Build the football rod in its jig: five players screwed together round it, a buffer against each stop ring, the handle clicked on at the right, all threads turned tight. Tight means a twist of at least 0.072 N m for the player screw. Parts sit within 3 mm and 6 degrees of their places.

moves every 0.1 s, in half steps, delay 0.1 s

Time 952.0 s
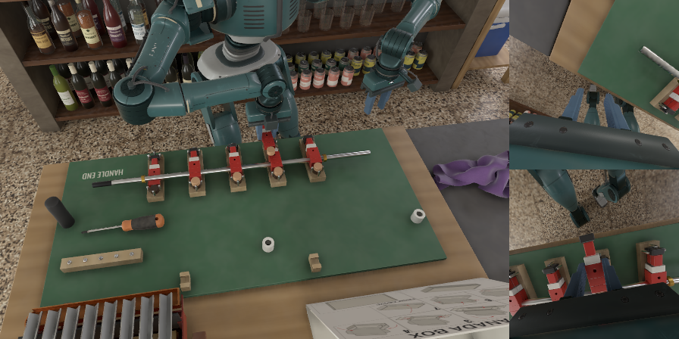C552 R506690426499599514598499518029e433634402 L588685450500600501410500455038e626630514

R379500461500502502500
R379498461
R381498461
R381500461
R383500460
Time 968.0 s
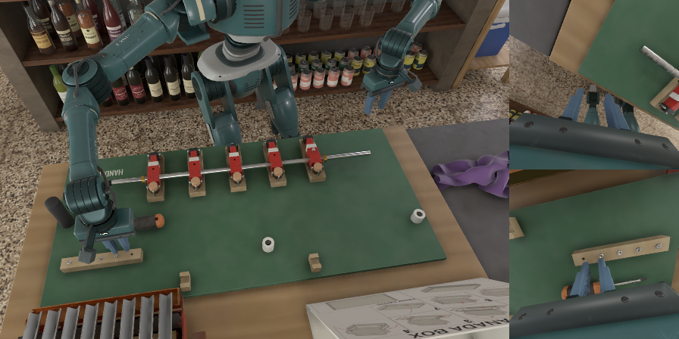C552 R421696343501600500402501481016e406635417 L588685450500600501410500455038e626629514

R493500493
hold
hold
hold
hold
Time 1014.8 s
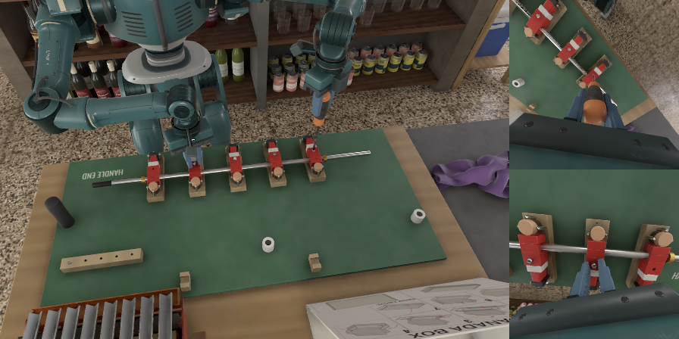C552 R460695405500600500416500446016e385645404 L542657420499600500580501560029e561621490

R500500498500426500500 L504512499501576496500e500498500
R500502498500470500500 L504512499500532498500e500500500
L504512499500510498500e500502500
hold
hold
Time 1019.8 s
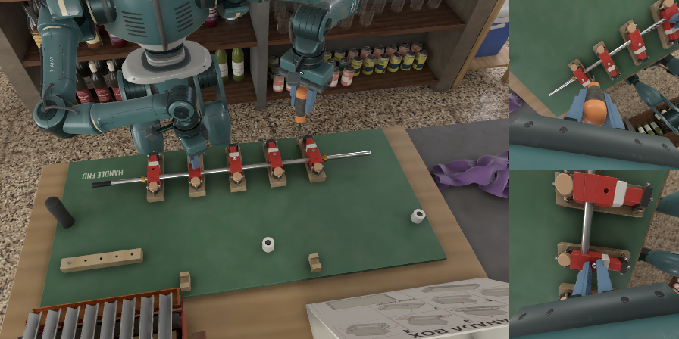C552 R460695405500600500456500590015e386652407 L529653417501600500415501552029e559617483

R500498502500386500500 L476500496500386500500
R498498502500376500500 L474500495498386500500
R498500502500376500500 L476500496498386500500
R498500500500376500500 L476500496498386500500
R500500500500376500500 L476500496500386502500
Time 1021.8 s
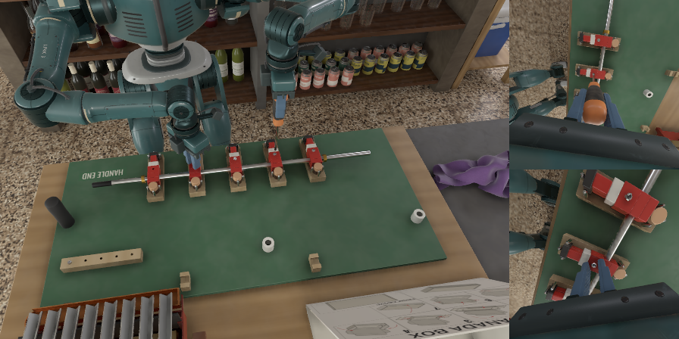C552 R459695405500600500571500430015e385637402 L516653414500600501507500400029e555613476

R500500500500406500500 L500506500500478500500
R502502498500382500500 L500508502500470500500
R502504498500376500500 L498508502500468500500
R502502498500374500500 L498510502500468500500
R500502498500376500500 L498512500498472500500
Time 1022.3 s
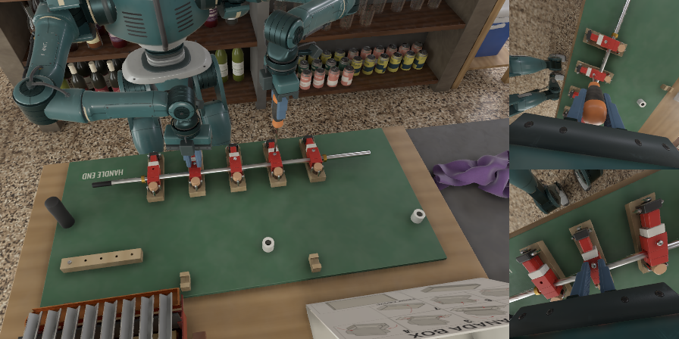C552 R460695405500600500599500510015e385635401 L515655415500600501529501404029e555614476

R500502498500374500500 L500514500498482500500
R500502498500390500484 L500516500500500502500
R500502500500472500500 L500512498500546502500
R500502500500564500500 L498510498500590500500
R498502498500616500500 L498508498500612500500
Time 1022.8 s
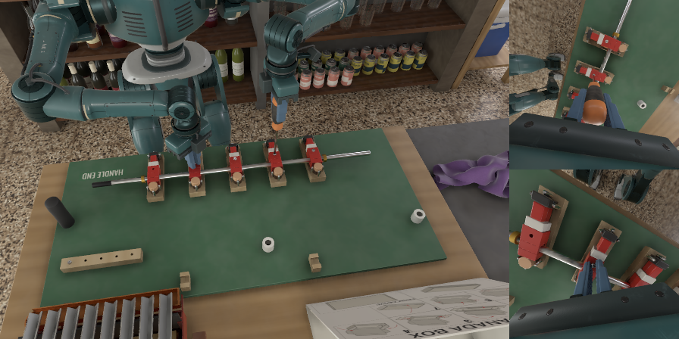C552 R460695405500600500572500570008e385633401 L515657415500600500519500402029e556615476

R498502498500624500500 L498508498500618500500
R498502500500626500500 L498508498502620500500e500500500
R498502500500626500500 L498508498502620500500
R500502500500626500500 L498508500502620500500
R500502500500626500500 L498508500500620500500
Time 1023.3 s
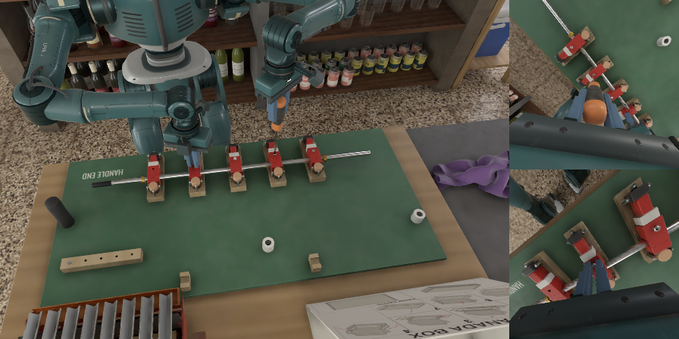C552 R459695404500600500594500467008e385635401 L515657414501600500425500434029e555615475

R500502502500626500500 L498508500500620500500
R500502502500624500500 L500508500502618500500
R502502502500626500500 L500508500502620500500
R502502500500624500500 L500508502500620500500
R502502500500626500500 L500508502500620500500e502502502
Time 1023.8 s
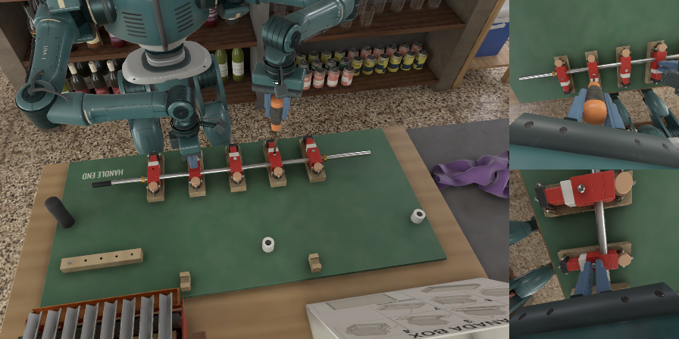C552 R459695405500600500511500401008e385639402 L514657414500600500405501532029e555617475

R504502501500624500500 L502508502500618500500e502502502
R504502501500626500500e505522507 L502508500502620500500e499504504
R504502501500624500500 L502508500500620500500e500506500
R504502499500624500500 L502508500500620500500e500506500
R504502499500626500500 L502508500500620500500e502506502
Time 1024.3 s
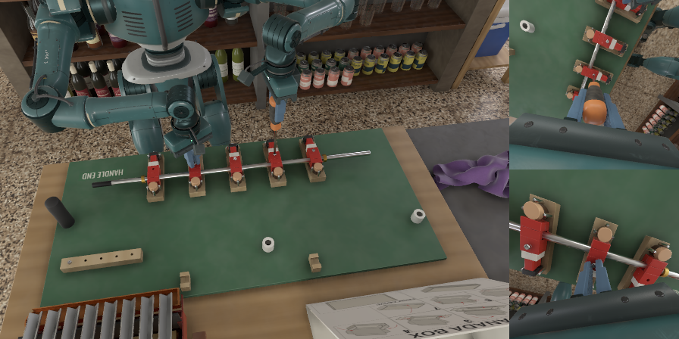C552 R459695405500600500416500446007e385643403 L514657415500600500481500598029e555618475

R505500497500626500500 L502508500500620500500
R505500497500626500500 L502508500500620500500
R505500497500624500500 L502508500500620500500
R503500496500624500500 L502508498500620500500
R503500494500626500500 L502508498500620500500
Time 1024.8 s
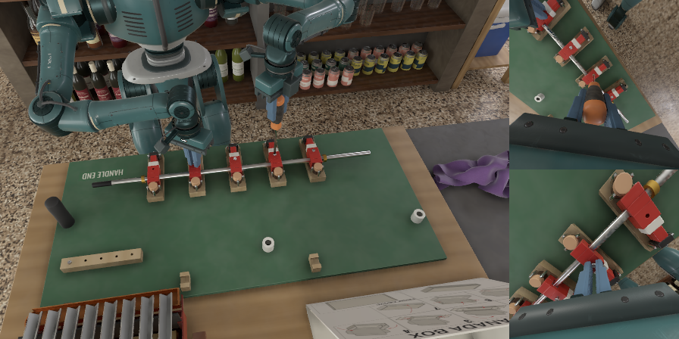C552 R460695405500600500414500552007e386648405 L515657415500600500576500565029e556619475

R503500494500610500510 L502508498500620500500
R503500496500526500508 L502508498498618500500e502502502
R500498500502436500500e499490496 L502508498500604500500e502498502
R500498502500386500500 L500500498500524500500
R500500502500374500500 L498494500500436500500
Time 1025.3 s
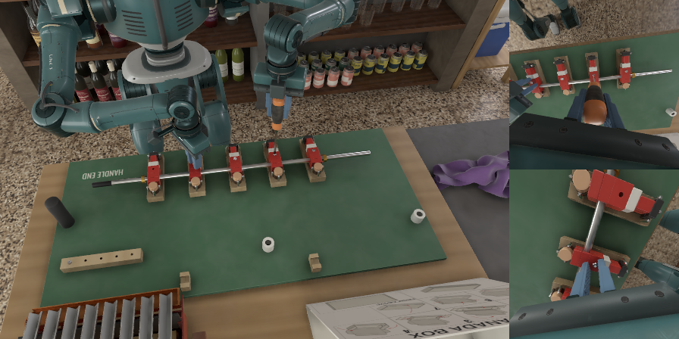C552 R460695405500600500429500570015e386650406 L515657415500600500597500476029e556620475

R500498500500374500500 L498492500498386500500
R498500502500374500500 L498492500498376500500
R498500502500374500500 L498496500500376500500
R498500500500376500500 L498500500500376502500e502494502
R498500500500376500500 L498500500500376500500
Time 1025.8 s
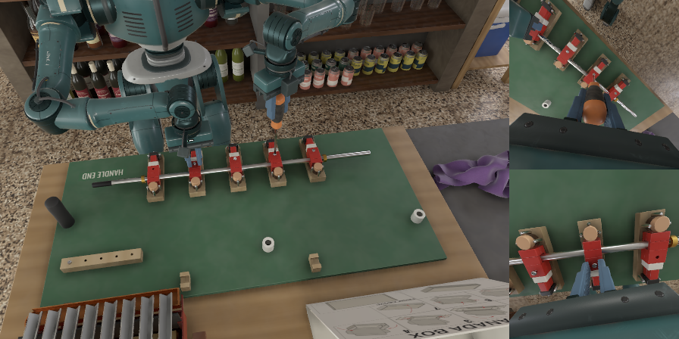C552 R460694405500600500406500466015e385645404 L515656415500600500572500569029e555619475

R498500500500376500500 L500500500500376500500
R498502500500374500500 L498500498500374500500
R500500498500374500500 L500500498500374500500e500488502
R500500500502376500500 L500500498500376500500
R498500500502376500500 L500498500498376500500
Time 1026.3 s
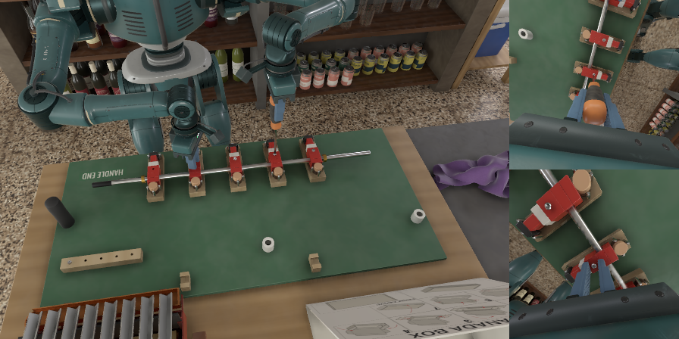C552 R460695405500600499489499401015e385640402 L515656415500600500470500595029e555617475

R500500498500376500500 L500498498498376500500
R500500498500376498500 L500500498500376500500
R500500498500376500500 L500500498500376500500
R500500498500374500500 L500500500500374500500
R500502500500374500500 L502500500500376500500e501490504
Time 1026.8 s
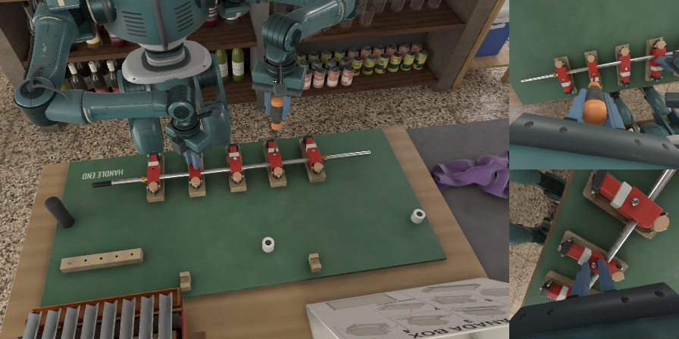C552 R460694404500600499585500447015e385636402 L515656414501600500401501514029e555616475

R500504500500376500500 L502500500500376500500
R500502498500378500500 L502498498500376500500
R500502498500376500500 L502500498500376500500
R500502498502376500500 L502502500500376500500
R502502498500392500484 L502504502500374500500
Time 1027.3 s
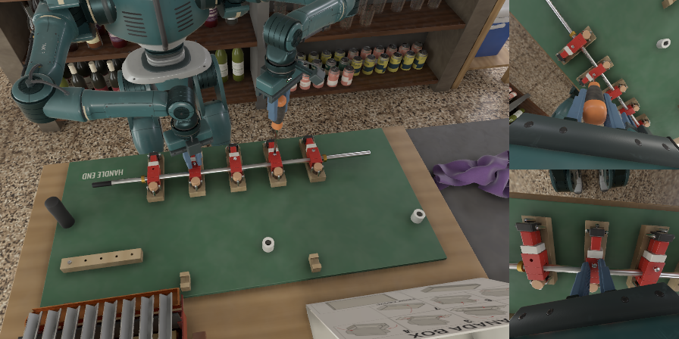C552 R460695404500600500590500543015e385633401 L515656414500600500435500424029e555615475

R502502500500474500500 L500508502500376500500e503492507
R500502500500564500500 L500514500500392500500
R498502500500614500500 L500510500500476500500
R498502500500624500500 L500508498500564500500
R498502500500624500500 L500508498500614500500
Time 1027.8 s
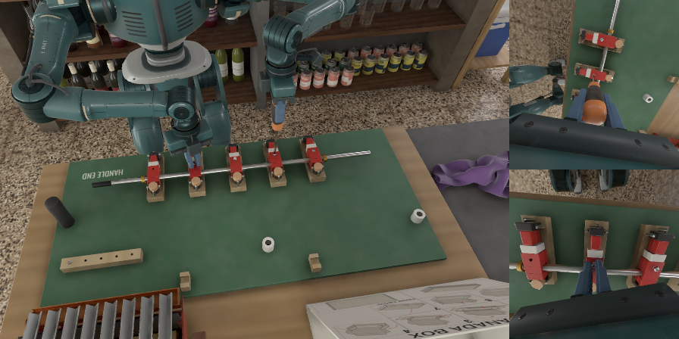C552 R460695404500600500595500532007e385633401 L515657415500600500506500400029e555614476

R498502502500626500500 L498508498500626500500
R500502502500626500500 L498508500500628500500
R500502502500626500500 L498508500500630500500
R502502502500626500500 L498508500502628500500e500502500
R502502502500624500500 L498508500502628500500
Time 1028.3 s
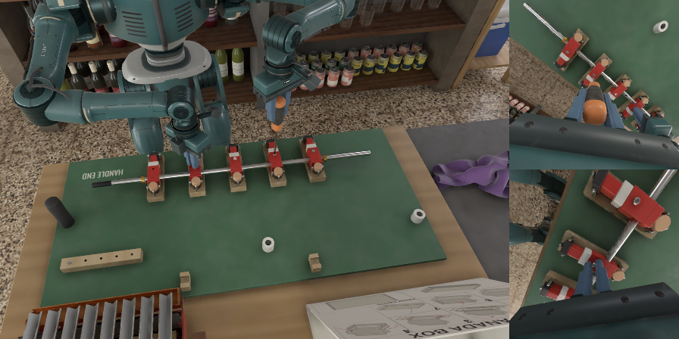C552 R459695404500600500570500429008e385636402 L515657414501600500414500449029e555616476

R502502502500624500500 L498508500502626500500
R502502502500624500500 L500508502502628500500
R504502501500624500500 L500508502502628500500
R504502501500626500500 L502508502500628500500
R504502499500624500500 L502508502502626500500
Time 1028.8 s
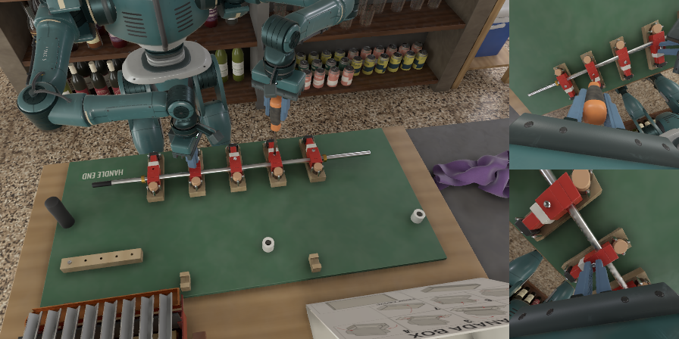C552 R459695405500600500468500405007e385640402 L514657414501600500417501555029e555617475

R504502499500626500500e503524507 L502508502502626500500e504504501
R504502499500626500500 L502508500502626500500e502502502
R505502497500626500500 L502508502500628500500e502506502
R505502497500626500500 L502508500500630500500e502506502
R505500495500626500500 L502508500500628500500
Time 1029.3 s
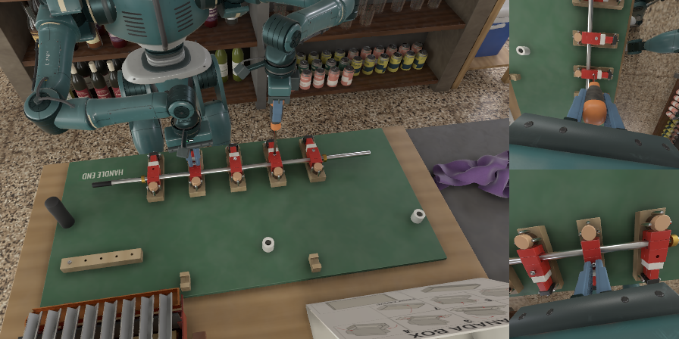C552 R459695405500600500403500477007e385645404 L514657415500600500501500600029e556618476

R505500495500624500500 L502508498500626500500
R503500494500624500500 L502508500500628500500
R503500494500624500500 L502508498500628500500
R501500494500618500500 L502508498500620500500
R501500494500576500500 L502508498500578500500
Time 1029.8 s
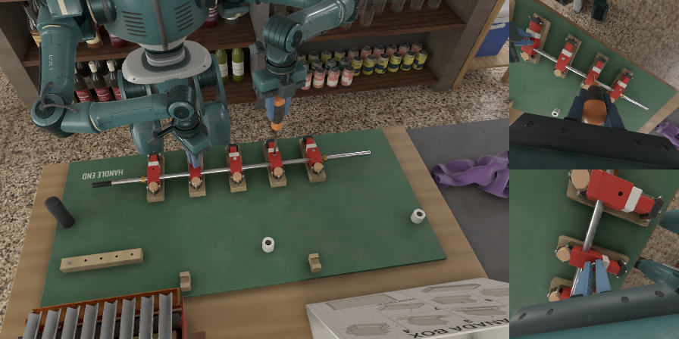C552 R460695405500600501436500577007e386651406 L515657415500600500591500542029e556619476

R501500496500530500500 L500508498500532500500
hold
hold
R501500496500450500510 L500508498500552500500
R500498498500402502508 L500508498500586500500e502502502
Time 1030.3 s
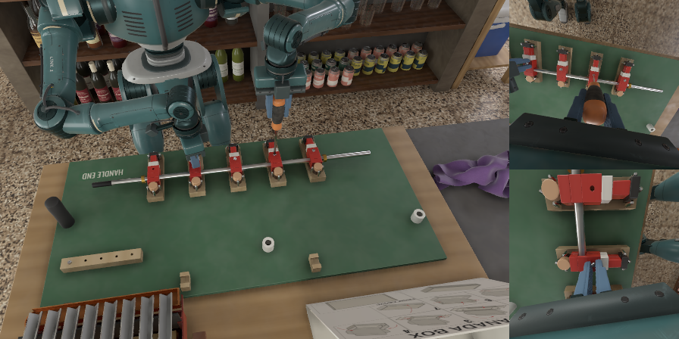C552 R460695405501600501464500593007e386653407 L515657415500600500600500507029e556620475

R500498498500378500500 L500500498500526500500e502496502
R500498500500376500500 L500494500498436500500
R498500500500378500500 L500492500498388500500
R498500502500376500500 L498492500498376500500
R498500502500376500500 L498498500500376502500e500488502
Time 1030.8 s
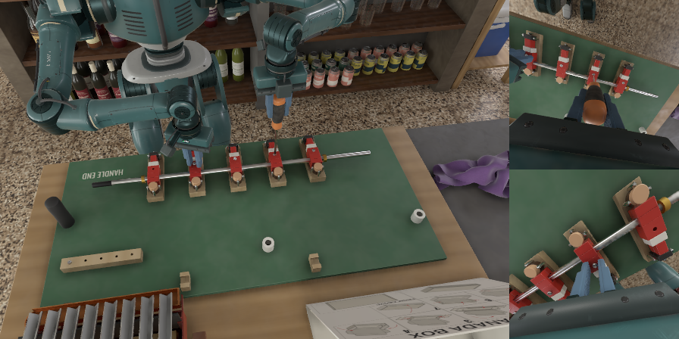C552 R460695405499600500401499512015e386646404 L515656415500600500595500531029e556619475

R500500500500376498500 L498500500500376502500
R498500502500376500500 L500498500500374500500
R498498500500376500500 L498498500500376500500
R498502500500376500500 L498500500500376500500
R498502498500378500500 L498500498500376500500
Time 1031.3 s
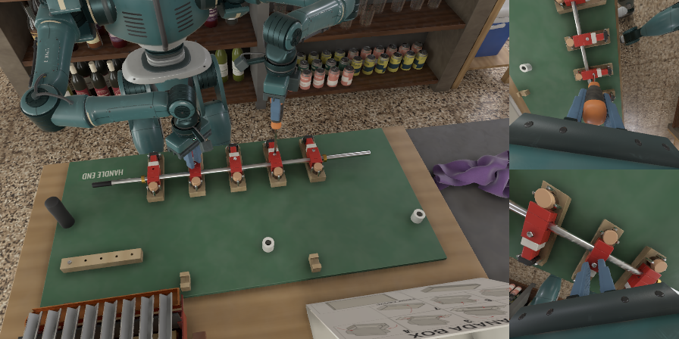C552 R459694405499600500445500416015e385642403 L515656415500600500514500599029e555617476

R500500500500378500500 L498500498500376500500
R500500500500378500500 L500500498500376500500e500492500
R500500498502376500500 L500500498500374500500
R498500498502378500500 L500500498498376500500
R500500498500376498500 L500500498500376500500
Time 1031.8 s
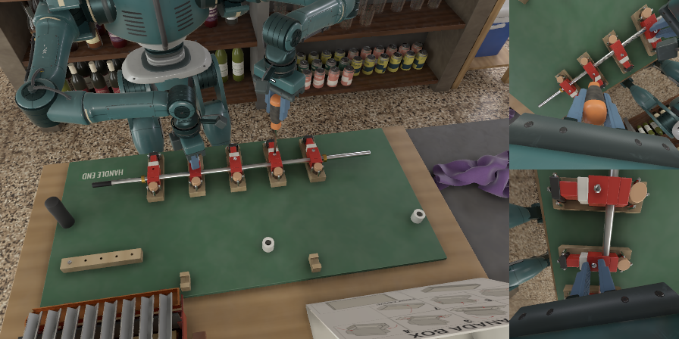C552 R459695405499600500550500413015e385637402 L514656414500600500417500556029e555616475

R500500498500376498500 L502500500500374500500e500490502
R500502500500378500500 L502500500500376500500
R500502498500376500500 L502500500500376500500
R502502498500376500500 L502498500500376500500
R500502500500376500500 L502500500500374500500
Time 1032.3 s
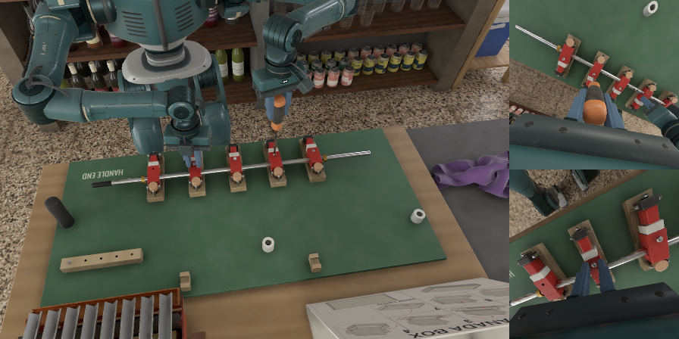C552 R460695404501600500600499505015e385634401 L515656414500600500413500451029e555615476

R500502500500376500500 L502500500500374500500
R502502498500394500484 L502504500500376500500e501492504
R502502498500476500500 L502508500500376500500
R500502500500564500500 L502512502500392500500
R498502500500612500500 L500510500500474500500
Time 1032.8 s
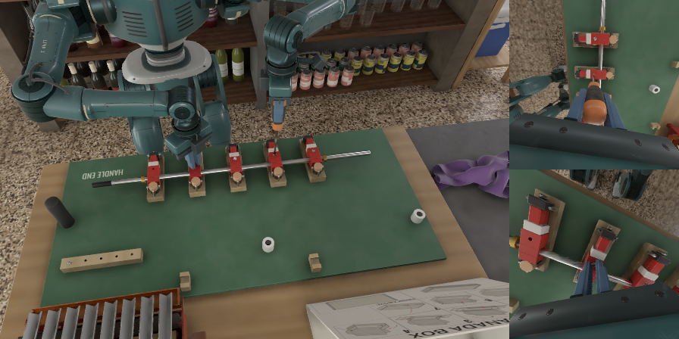C552 R460695404500600500576500565008e385632401 L515657415500600500506500400029e555613476

R498502500500622500500 L498508498500564500500
R498502502500622500500 L498508498500614500500
R500502502500622500500 L498508498500624500500e500502500
R500502502500624500500 L498508500500626500500
R500502502500624500500 L498508500500628500500
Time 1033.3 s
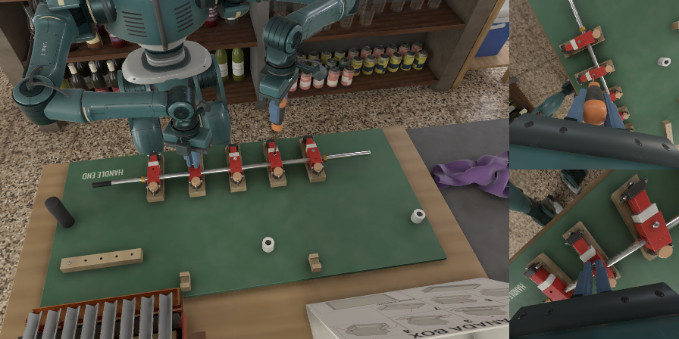C552 R459695404500600500593500463008e385635401 L515657414501600500445500416029e555614476

R502502502500624500500 L498508500502628500500
R502502502500624500500 L498508500502628500500
R502502502500624500500 L500508500502628500500
R504502501500624500500 L500508502502628500500
R504502501500622500500 L500508502500628500500e502504502
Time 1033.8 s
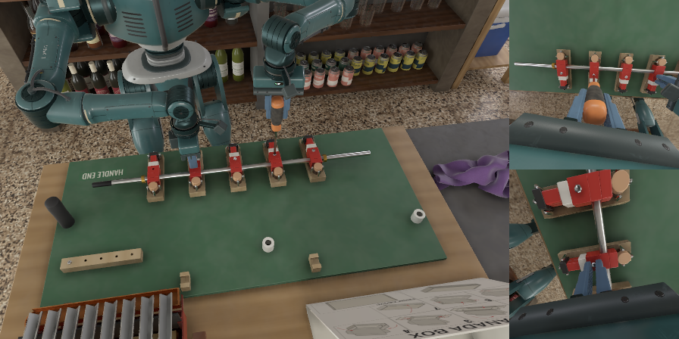C552 R459695405500600500508500400008e385638402 L514657414501600500401501513029e555616475

R504502501500624500500e503524507 L500508502500628500500e501502504
R504502499500624500500 L502508502502628500500e502504502
R504502499500624500500 L502508500502628500500e502506502
R505502497500624500500 L502508502502628500500
R505502497500624500500 L502508500500628500500
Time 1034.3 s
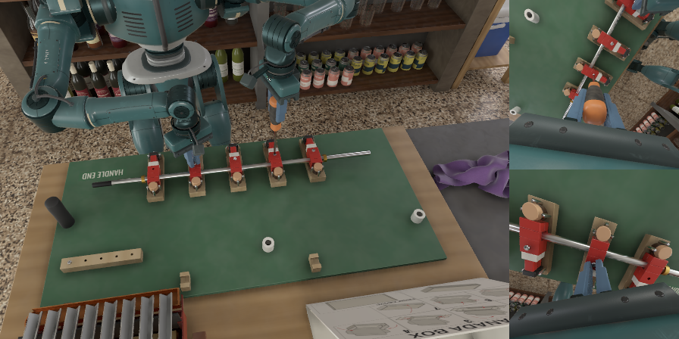C552 R459695405500600500415500448008e385643403 L514657415500600500468500595029e556616476

R505502497500624500500 L502508500500628500500
R505502495498624500500 L502508500500626500500
R503500494500624500500 L502508500500628498500
R503500494500624500500 L502508500500628498500e502500502
R503500494500624500500 L502508498500628500500
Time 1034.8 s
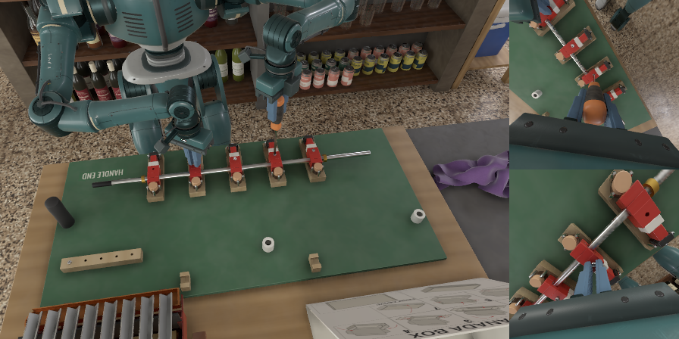C552 R460695405500600501415500552008e386649405 L515657415500600500571500570029e556618476

R503500494500618502510 L502508498500628500500
R503500496500576500508 L502508498500628500500
R500500498500530500500 L502508498500610500500
L500500498500528500500
L498492500500440500500
